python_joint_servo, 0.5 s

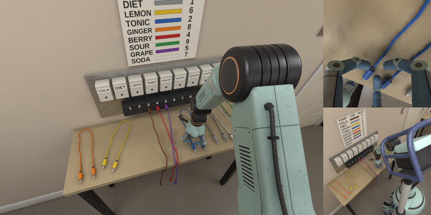R joints 11 32 109 3 32 75, 439 -95 835, -2 0 -100, 1 -100 0, 30, tips 0 -23 132, 20 11 133, -20 11 133. Torso joints 262. Base. Camera 53 187 1515, 69 -20 -69, -28 -96 0
arm.servo_j([0.200, 0.564, 1.898, 0.054, 0.550, 1.313])
arm.gripper.move(0.030)
arm.move_thumb(0.000, -0.023, 0.132)
arm.move_index(0.020, 0.011, 0.133)
arm.move_middle(-0.020, 0.011, 0.133)
torso.move(0.262)
base.move(0.000, 0.000, 0.000)

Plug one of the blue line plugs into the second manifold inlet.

arm.servo_j([0.199, 0.592, 1.903, 0.060, 0.511, 1.309])
arm.move_index(0.019, 0.011, 0.132)
arm.move_middle(-0.020, 0.012, 0.132)
